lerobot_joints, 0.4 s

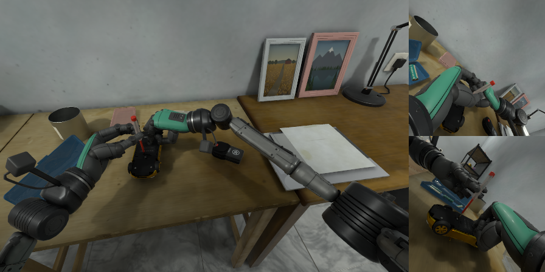R joints 69 20 -54 76 104 -44 -57, 614 97 51, 12 56 -82, 17 80 58, 0, tips 21 44 80, 17 49 125, 6 43 75, -10 40 66, -22 39 60. L joints 9 28 -8 127 31 -21 87, 559 113 129, 46 -89 1, -89 -46 1, 7, tips 16 -36 124, 25 -58 125, 7 -58 125, -10 -43 56, -22 -42 51. Torso joints 121. Base. Head -6 25. Camera 221 -10 417, 74 -9 -67, -10 -99 3
{"right_j1.pos": 69.1, "right_j2.pos": 20.1, "right_j3.pos": -53.9, "right_j4.pos": 76.4, "right_j5.pos": 103.7, "right_j6.pos": -44.3, "right_j7.pos": -56.7, "right_grip.pos": 0, "right_thumb_x.pos": 21.1, "right_thumb_y.pos": 43.8, "right_thumb_z.pos": 80.4, "right_index_x.pos": 17.0, "right_index_y.pos": 49.1, "right_index_z.pos": 124.9, "right_middle_x.pos": 6.2, "right_middle_y.pos": 43.4, "right_middle_z.pos": 74.7, "right_ring_x.pos": -10.0, "right_ring_y.pos": 40.1, "right_ring_z.pos": 66.4, "right_little_x.pos": -22.1, "right_little_y.pos": 39.0, "right_little_z.pos": 59.6, "left_j1.pos": 8.6, "left_j2.pos": 27.7, "left_j3.pos": -8.0, "left_j4.pos": 127.4, "left_j5.pos": 31.4, "left_j6.pos": -21.2, "left_j7.pos": 87.1, "left_grip.pos": 7, "left_thumb_x.pos": 16.4, "left_thumb_y.pos": -36.1, "left_thumb_z.pos": 124.2, "left_index_x.pos": 24.7, "left_index_y.pos": -57.7, "left_index_z.pos": 125.3, "left_middle_x.pos": 7.3, "left_middle_y.pos": -58.2, "left_middle_z.pos": 125.5, "left_ring_x.pos": -9.9, "left_ring_y.pos": -43.3, "left_ring_z.pos": 55.8, "left_little_x.pos": -22.0, "left_little_y.pos": -41.5, "left_little_z.pos": 50.8, "t1.pos": 120.8, "forward.pos": 0.0, "left.pos": 0.0, "turn_left.pos": 0.0, "pan.pos": -5.7, "tilt.pos": 24.6}

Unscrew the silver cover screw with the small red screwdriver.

{"right_j1.pos": 69.1, "right_j2.pos": 19.8, "right_j3.pos": -54.0, "right_j4.pos": 75.8, "right_j5.pos": 103.7, "right_j6.pos": -44.4, "right_j7.pos": -57.0, "right_grip.pos": 0, "right_thumb_x.pos": 21.5, "right_thumb_y.pos": 44.5, "right_thumb_z.pos": 80.6, "right_index_x.pos": 16.0, "right_index_y.pos": 52.6, "right_index_z.pos": 125.7, "right_middle_x.pos": 6.2, "right_middle_y.pos": 43.3, "right_middle_z.pos": 74.6, "right_ring_x.pos": -10.1, "right_ring_y.pos": 40.1, "right_ring_z.pos": 66.4, "right_little_x.pos": -22.0, "right_little_y.pos": 38.4, "right_little_z.pos": 60.2, "left_j1.pos": 7.6, "left_j2.pos": 24.1, "left_j3.pos": -7.5, "left_j4.pos": 127.9, "left_j5.pos": 28.0, "left_j6.pos": -22.3, "left_j7.pos": 86.8, "left_grip.pos": 0, "left_thumb_x.pos": 16.5, "left_thumb_y.pos": -50.1, "left_thumb_z.pos": 119.3, "left_index_x.pos": 22.8, "left_index_y.pos": -49.9, "left_index_z.pos": 122.6, "left_middle_x.pos": 6.5, "left_middle_y.pos": -51.3, "left_middle_z.pos": 122.5, "left_ring_x.pos": -10.1, "left_ring_y.pos": -43.1, "left_ring_z.pos": 55.7, "left_little_x.pos": -21.3, "left_little_y.pos": -41.6, "left_little_z.pos": 51.5, "t1.pos": 120.5, "forward.pos": -0.2, "left.pos": -0.1, "turn_left.pos": 0.0, "pan.pos": -5.7, "tilt.pos": 24.7}
